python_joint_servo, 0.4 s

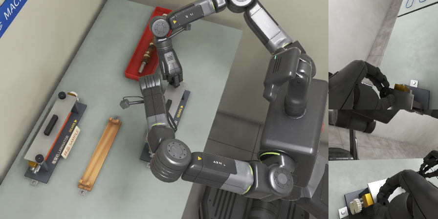R joints 127 30 -124 79 -25 82 80, 481 -135 116, -2 0 -100, -67 74 1, 12, tips 20 35 123, 23 57 123, 6 66 125, -10 42 56, -22 42 51. L joints 122 18 -111 87 123 -114 -164, 447 133 117, 0 0 -100, 67 -74 0, 16, tips 22 -32 123, 23 -63 124, 5 -64 125, -10 -43 56, -22 -42 51. Torso joints 179. Base. Camera 219 784 1456, 16 -49 -85, -95 -33 1
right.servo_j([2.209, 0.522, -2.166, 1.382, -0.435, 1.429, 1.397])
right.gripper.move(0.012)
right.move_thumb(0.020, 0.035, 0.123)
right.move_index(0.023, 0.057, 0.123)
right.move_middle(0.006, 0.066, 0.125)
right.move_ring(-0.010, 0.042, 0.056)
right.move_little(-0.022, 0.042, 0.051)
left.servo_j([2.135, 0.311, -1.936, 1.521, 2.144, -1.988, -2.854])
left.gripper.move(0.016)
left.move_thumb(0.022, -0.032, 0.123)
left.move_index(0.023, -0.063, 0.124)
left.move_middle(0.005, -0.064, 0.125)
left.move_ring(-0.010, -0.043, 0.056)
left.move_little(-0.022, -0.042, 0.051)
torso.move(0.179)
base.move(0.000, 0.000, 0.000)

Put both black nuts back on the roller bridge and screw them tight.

right.servo_j([2.209, 0.518, -2.163, 1.380, -0.436, 1.418, 1.394])
right.gripper.move(0.000)
right.move_thumb(0.016, 0.043, 0.120)
right.move_index(0.023, 0.056, 0.124)
right.move_middle(0.006, 0.057, 0.122)
right.move_ring(-0.011, 0.042, 0.056)
right.move_little(-0.021, 0.041, 0.051)
left.servo_j([2.135, 0.306, -1.935, 1.523, 2.142, -1.991, -2.857])
left.gripper.move(0.000)
left.move_thumb(0.011, -0.052, 0.115)
left.move_index(0.022, -0.053, 0.121)
left.move_middle(0.006, -0.052, 0.120)
left.move_little(-0.021, -0.041, 0.052)
